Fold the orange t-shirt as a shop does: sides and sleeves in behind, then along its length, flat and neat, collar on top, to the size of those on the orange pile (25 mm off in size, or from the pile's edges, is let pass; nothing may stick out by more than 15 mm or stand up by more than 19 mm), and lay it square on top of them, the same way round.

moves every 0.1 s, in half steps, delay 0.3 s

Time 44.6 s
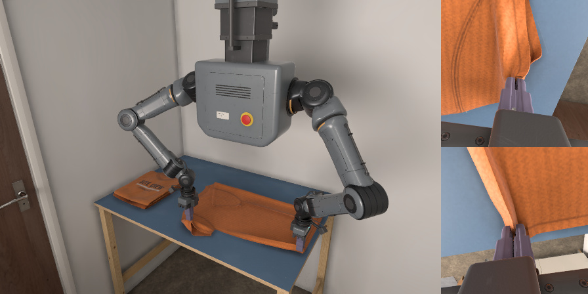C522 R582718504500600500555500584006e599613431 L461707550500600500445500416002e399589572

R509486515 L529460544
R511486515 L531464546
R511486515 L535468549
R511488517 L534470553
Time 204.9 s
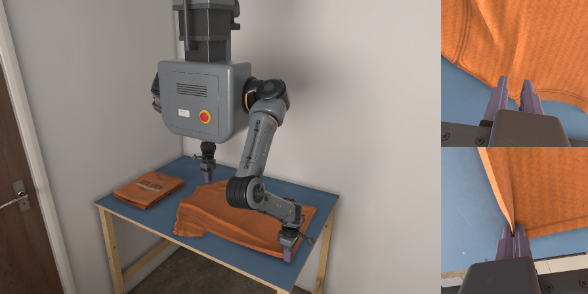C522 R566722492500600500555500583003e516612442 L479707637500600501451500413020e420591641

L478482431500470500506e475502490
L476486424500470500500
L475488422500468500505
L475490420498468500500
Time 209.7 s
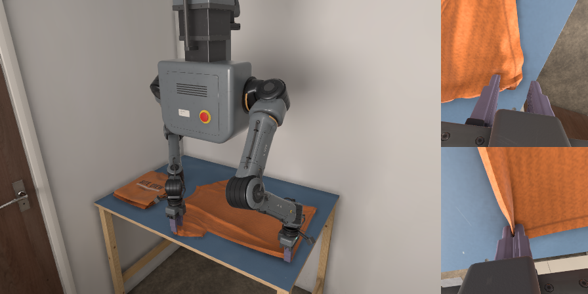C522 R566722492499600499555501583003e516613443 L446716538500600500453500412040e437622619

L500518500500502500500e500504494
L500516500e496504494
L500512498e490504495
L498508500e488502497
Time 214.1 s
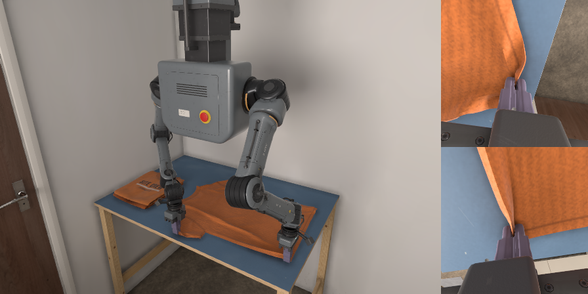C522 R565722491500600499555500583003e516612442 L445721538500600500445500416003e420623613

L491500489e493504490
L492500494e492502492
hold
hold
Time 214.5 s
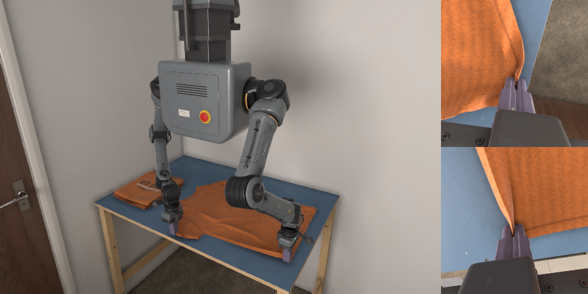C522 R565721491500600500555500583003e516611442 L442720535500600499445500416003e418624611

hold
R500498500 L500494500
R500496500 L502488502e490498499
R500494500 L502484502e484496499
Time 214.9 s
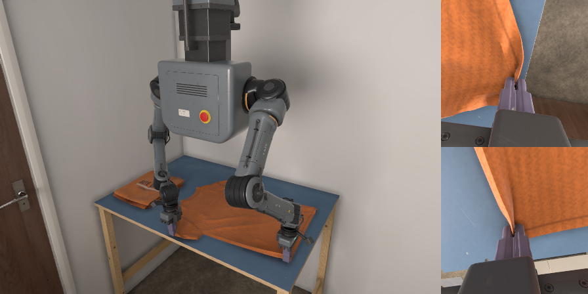C522 R565721491500600500555500583003e516611442 L441721535500600499445500416003e418624611

R500492502 L500482502e488494501
R502492502 L502478506e488492503
R502490502 L506472508e484492503
R502488502 L506468508e482490503
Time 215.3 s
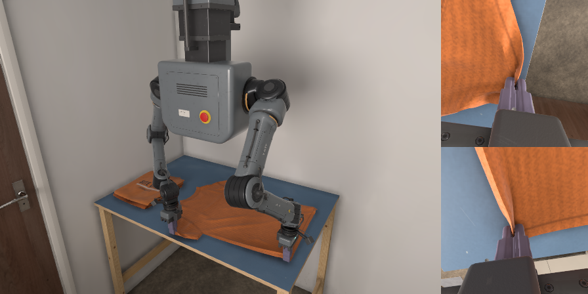C522 R565720491500600500555500583003e515611442 L442718535500600499445500416003e415623611

R504488502 L506466508e484490503
R504488504 L509464513e488490505
R506486506 L511460517e487488509
R506482508 L515456521e485486509
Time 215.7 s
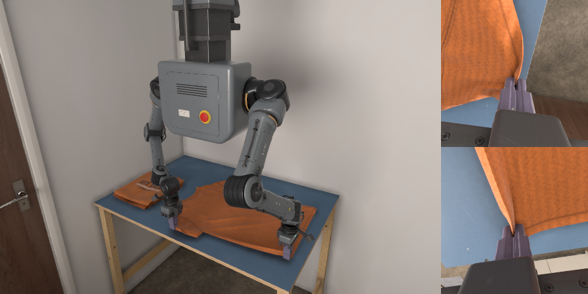C522 R565718492500600500555500583003e514611442 L443711537500600499445500416003e411620612

R505482510 L516454527e491484513
R507484512 L518456529e501482522
R509484513 L522458531e501480524
R509486513 L524460533e485476517
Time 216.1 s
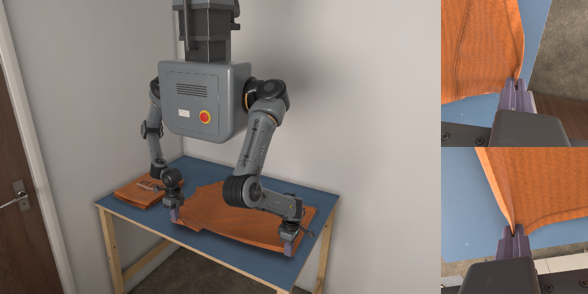C522 R566715494500600500555500583003e513611442 L445702541500600499445499416003e408617615

R509486513 L522462535e462470506
R509486515 L526464536e437468486
R509488517 L528468538e418472459
R511490515 L526474538e416482435
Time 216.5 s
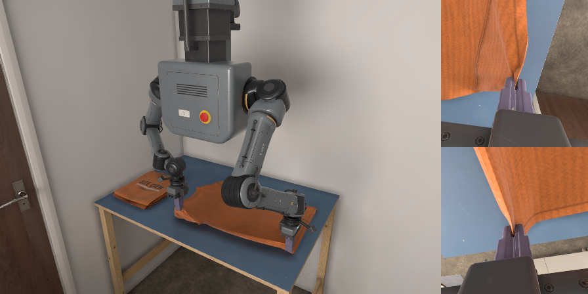C522 R568711496500600500555500583003e513613445 L450692548500600499445500416003e404612618

R509492513 L524478537e428492424
R511492513 L526482542e449504417
R513492517 L531482546e463512412
R513492519 L533486548e477518412
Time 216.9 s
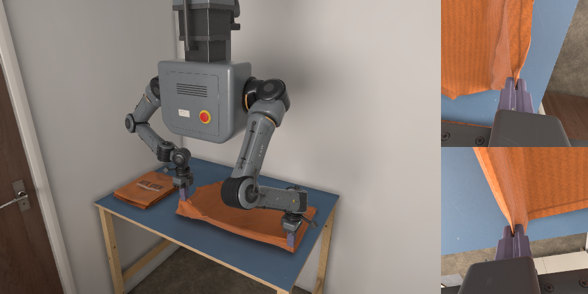C522 R571709500500600500555500583003e513616448 L456685556500600499445499416003e386608605

R513494519 L533488552e495524424
R513496519498500502500 L533492552498500502500
R513498519494500504500 L533496552494500506500
R515498519492500506500 L533500550490500507500
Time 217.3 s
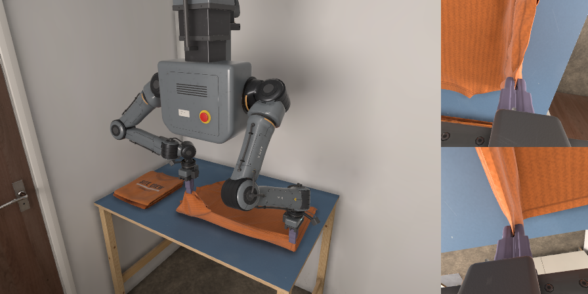C522 R573707503500600500555500583003e513620453 L462681566500600499445499416003e380612585

R515500519490500507500 L535502550487500509500
R513502521490500507500 L535504548487498509500
R513502521490500505500 L533508550487500509500
R511504517490500505500 L531512548487500509500
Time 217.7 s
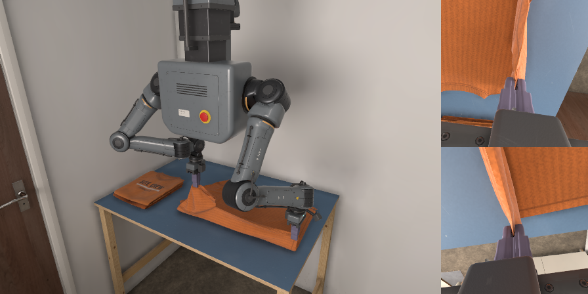C522 R576706507497600495555506583003e513628467 L469680577496600493445492417003e389622573

R511506517490500507500e519522559 L533516546487500509500
R513506519490500507500e521520557 L533520546488500507500
R513506519490498507500e521516543 L533522546488500507500e572532468
R511508515490500505500e522514531 L529526544487500509500e585532427
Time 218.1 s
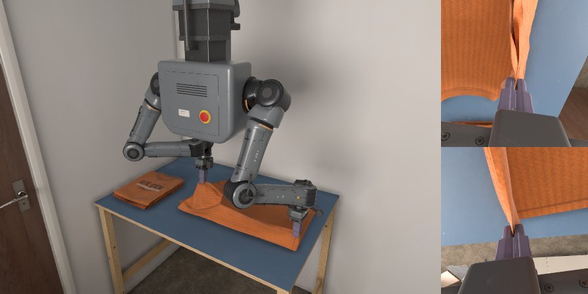C522 R579707511492599487555515583003e516633480 L476682588489598483446480418003e404631573

R511510515490500505500e527512524 L526530540489500509500e597526420
R511512515492500508500 L524534539490500507500e604516436
R509512517492500508500 L522538537490500507500e602510464
R509514515490500505500 L522540533490500507500e580506505
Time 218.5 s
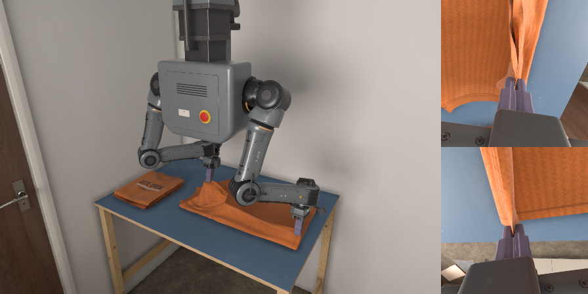C522 R581709515487597480553524581003e521636488 L483688598482595473448468421003e423638561

R509514513490500505500 L522540531489500509500e562504532
R507514510492500508500 L520540531487500509500
R507516510492500508500 L520544529488500507500
R507516510490500505500 L517544525490500507500
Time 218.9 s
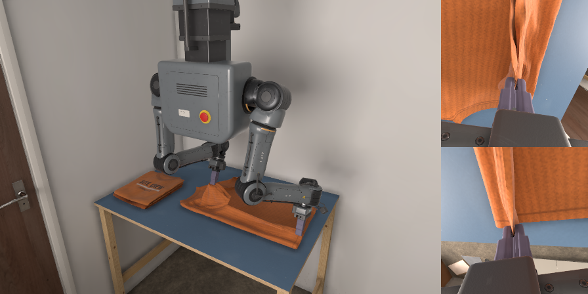C522 R584712519483595473552532579003e528638491 L488696606477590464451457424003e442639560

R506516508490500505500 L513542521490500507500
R504514506492500506500 L511540517490500507500
R502512504494500504500 L509538515492500506500
R504512502494500504500 L505532510492500506500
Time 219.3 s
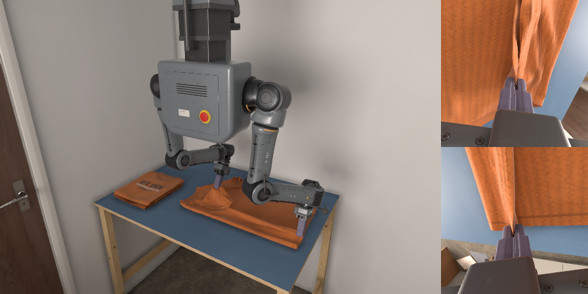C522 R585715521478591466550541576003e535639494 L492706612471585456454447429003e452639571

R502510500494500504500 L504530508494500504500
R502508504496500504500 L506526506494500504500
R500508504 L504522504496500504500
R502508502498500502500 L502518504496500504500
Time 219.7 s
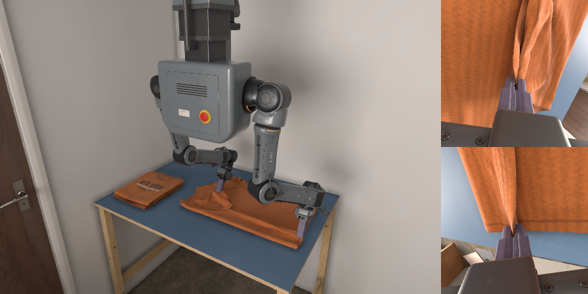C522 R586718522475589461549546574003e539639496 L494714615467580450456440433003e458637579

R500506498496500502500 L500514502
L502508502498500500500
hold
hold
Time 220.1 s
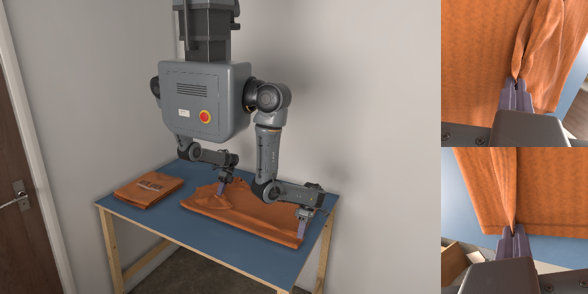C522 R586720522473587459548549573003e542639496 L495719616465577447458436435003e462635584

R500502500
hold
hold
hold
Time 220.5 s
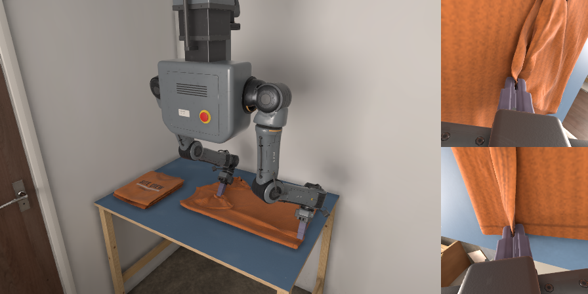C522 R586720522473587459548549573003e542639496 L495720616465577446458436436003e462635584

hold
R498500502
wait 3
R500500500500500502510 L498500498500500500510
R498500498500500502513 L498500498500500500514
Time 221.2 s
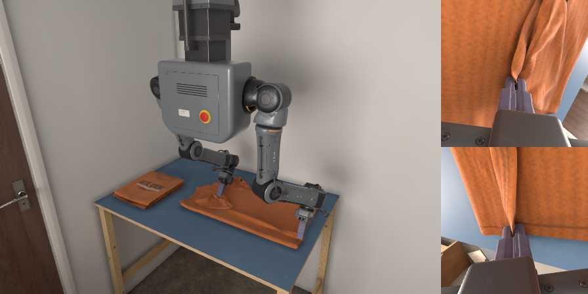C522 R586720523473587459548549573003e542639496 L495720616465577447458436436003e462635584

R498498498 L498498498
R496496496500500500518 L498496496500500502519
R496496494 L496496496
R496498494500500500514 L496496496500500500512
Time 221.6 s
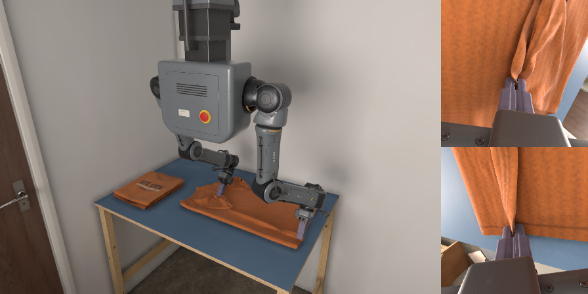C522 R586720522472587459547550573003e542639497 L495719615465577447458436436003e461635584

R498498496 L496496496
R498496496 L498496496
R498496496 L498496496
hold
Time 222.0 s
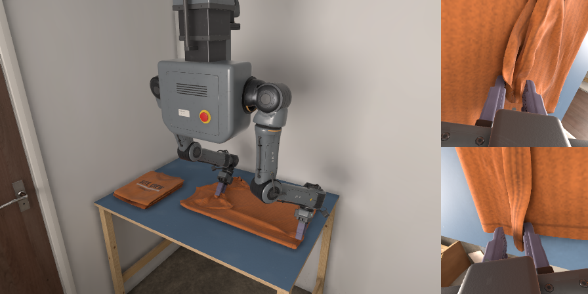C522 R585719521472587459547549573026e540639496 L494718614465577447458436435026e460636582

R502500504 L502498504
R505500510 L508498508
R511498517 L511498517
R513498521 L513498521
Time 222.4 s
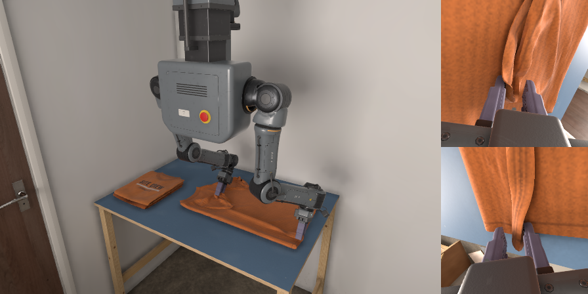C522 R585719521472587459547550573026e540639496 L494718614465577447458436436026e460636582

R516498527 L515496523
R520496529 L517494525
R522494531502500496500 L518492527504500496500
R520492533506500494500 L516492529508500494500
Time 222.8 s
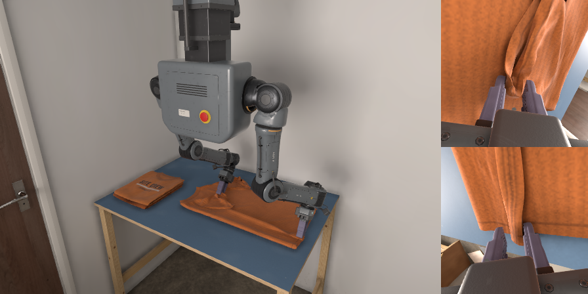C522 R588719526472587459547550573026e543640499 L496717618465577447458436436026e463634586

R518492533510500493500 L514490527513500491500
R520492533515500491500 L515488525519500487500
R520490531515500491500 L515488523521500487500
R518488531515500491500 L513488523519500487500
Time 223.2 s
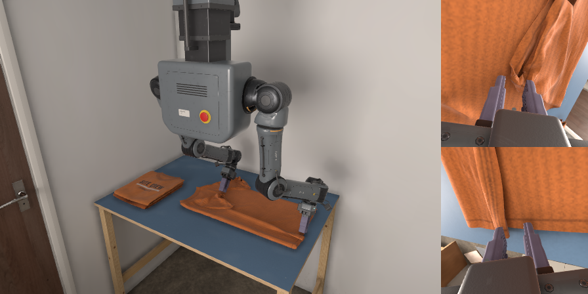C522 R592717533476590463549544575026e546639502 L500715625468581451456442432026e464633588

R520486535515500491500 L512486527521500487500
R518486533515500491506 L513484525521500487506
R518484531517500489500 L513482523521500487500
R518484531515500489512 L513480521519500487512
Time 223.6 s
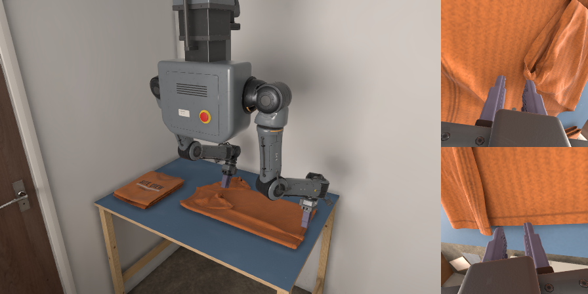C522 R597714540482595473552532579026e546639502 L503712630477591465450458424026e460636584

R518482531515500491500 L511480521519500487500
R518478533517500491510 L513480523521500487518
R518478531515500491500 L511480521521500487500
R516478529515500491504 L511478521519500487504
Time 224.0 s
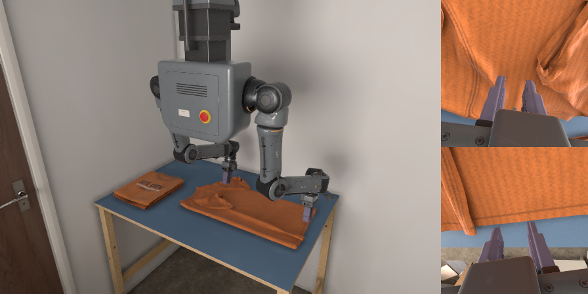C522 R601711547490598484554519582038e546639501 L506708635486597480447475419036e455637580

R514480527513500491500 L511480519517500489500
R511484523510500493500 L509484517515500491500
R509488515508500494500 L505490512510500493500
R505490510 L504492508506500494500
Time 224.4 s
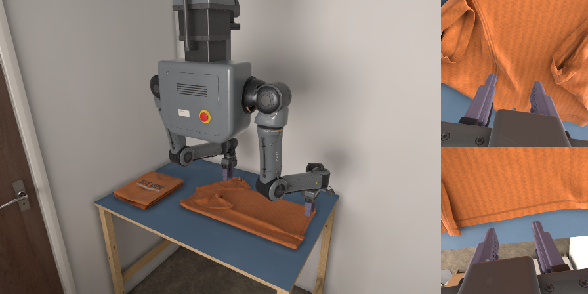C522 R604706554497600495554506584048e546639500 L509703640496600494445493417048e450638577

R504494506502500498500
hold
hold
L500500500
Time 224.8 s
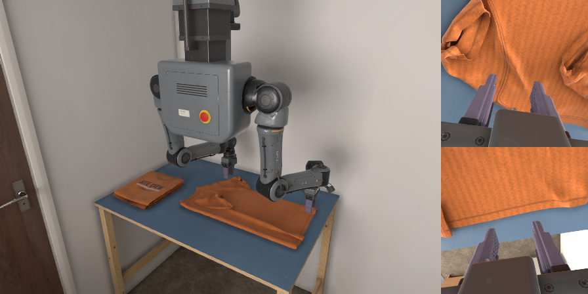C522 R606704557500600499555501584048e547639500 L510701642500600500445500416048e448639576

B501500500
B509500500
B524500500
B539500500
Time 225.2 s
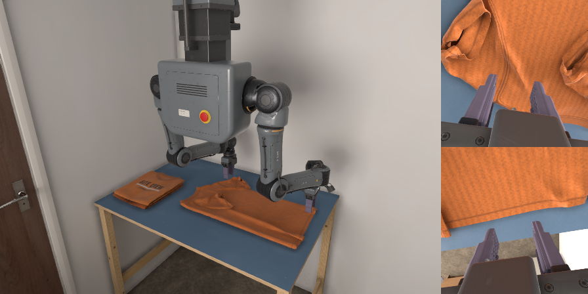C522 R606704557500600500555500584048e547639499 L510701642500600500445499416048e449639576

B549500500
B551500500
B546500500
B536500500
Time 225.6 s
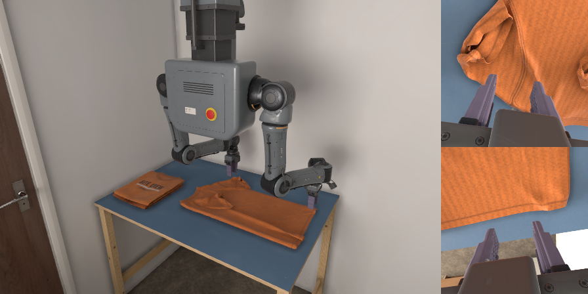C522 R614704569500600500555500584048e555639512 L518701654500600500445500416048e457639588

B521500500
hold
hold
R496502494
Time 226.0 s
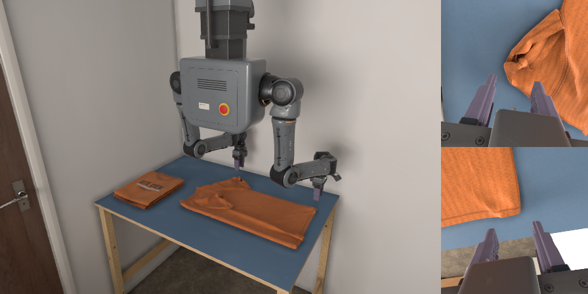C522 R624703584500600500555500584048e564639526 L528701669500600500445500416048e466639602

hold
hold
hold
hold
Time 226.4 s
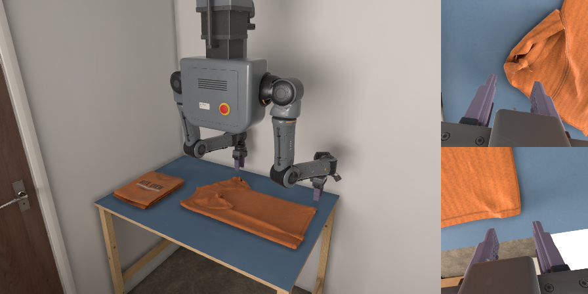C522 R623704582500600500555500584048e564639525 L527701668500600499445499416048e466639602

L500502498500496500500
R500502500 L498502498500490500500
R498506500 L496504496500484500500
R496508502 L496506494500480500497
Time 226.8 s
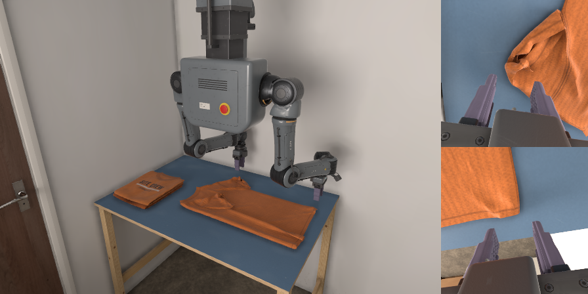C522 R623704583500600500555500584048e564639525 L527701668500600500446499416048e466639602

R498508502 L496508492500474500500
R498508500500500500497 L496510492500470500500
R498510500 L494510492500466500500
R496512502 L494512492500462500497
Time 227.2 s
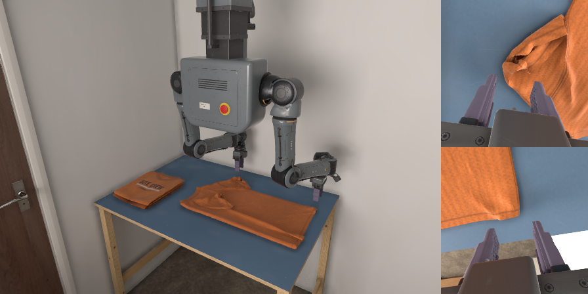C522 R623705583500600500555500584048e565639524 L526703666500600499460499408048e465639600

R496512502 L494512492500462500500
R498512500 L494512492500462500497
R498512500500500500497 L494514492500462500500
R498512502500500500496 L496514492500462500500
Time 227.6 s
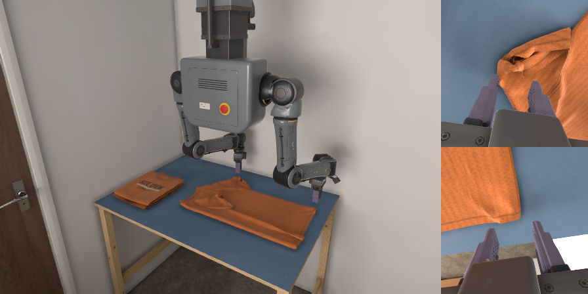C522 R622708583500600499555501584045e567639522 L525705664500600499487499401042e465639599

R498512502 L496514494500460500500
R498512500 L496514494502462500497
R496514500 L496514494502462500500
R498514500 L496516494500462500500
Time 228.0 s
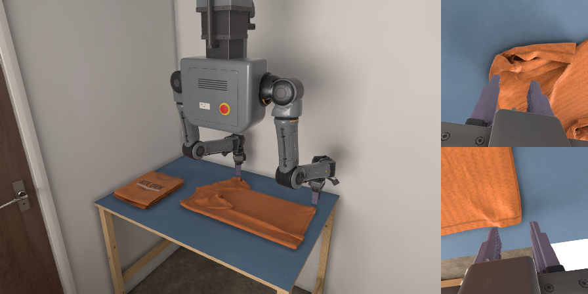C522 R622710583500600499555501584041e569639520 L524708663500600499517499402039e465639597

R500514502 L498516496500462500500
R500514502 L498514496500462500500
R498514502 L496516496500462500500
R498514500 L496518496500462502500
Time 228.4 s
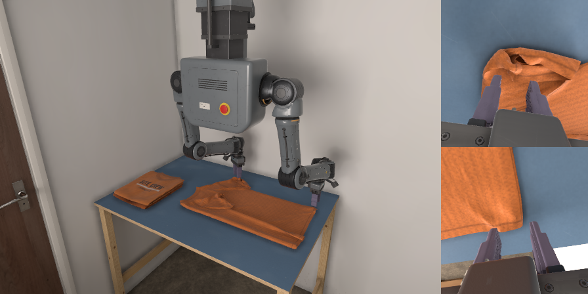C522 R621714583500600499555501584041e571639518 L523712661500600500546500411036e466639595

R498514500 L498516496500462500500
R498516500502500500500 L500516498500462500500
R500516500 L498518496500464500500
R500516500 L498516498500470500500
